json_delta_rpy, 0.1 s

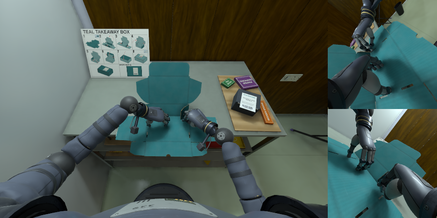R 491 -107 835, 45 36 -82, 63 51 58, 0, tips 10 41 120, 21 45 124, 4 50 125, -12 51 122, -27 53 109. L 470 34 818, 13 0 -99, -7 100 -1, 69, tips 15 -5 125, 21 -88 125, 4 -90 125, -12 -90 121, -28 -91 108. Base. Head 0 54. Camera 120 0 1438, 59 0 -81, 0 -100 0

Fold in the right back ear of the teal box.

{"right": {"position": {"x": 3.0, "y": 4.9, "z": -1.1}, "rotation": {"roll": 0.1, "pitch": 0.0, "yaw": -3.9}}, "left": {"grip": 0.76}}
